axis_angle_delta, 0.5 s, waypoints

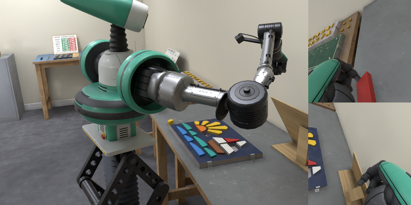R 476 -261 1219, 1 0 -100, 87 49 1, 27, tips 15 18 125, 15 76 126, 7 44 74, -10 40 66, -21 39 60. L 500 571 901, 2 1 -100, -98 -20 -2, 35, tips 15 -12 124, 15 -80 126, 6 -44 70, -10 -41 62, -21 -39 56. Base. Camera -396 -1000 1522, 45 84 -32, 87 -49 -5

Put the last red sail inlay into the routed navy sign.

right position: 0.0 -0.1 0.0; gripper: 2.7; thumb: 0.0 0.0 0.0; middle: 0.0 0.0 0.0; ring: 0.0 0.0 0.0; little: 0.0 0.0 0.0
left position: 0.4 -13.4 1.7; rotation: -0.01 0.01 -1.00 21.9; gripper: 2.0; thumb: 0.1 -0.5 0.0; index: 0.0 0.4 0.0; middle: 0.0 0.0 -0.1; ring: 0.0 -0.1 -0.1; little: 0.0 -0.1 -0.1
base: 0.0 0.0 0.0
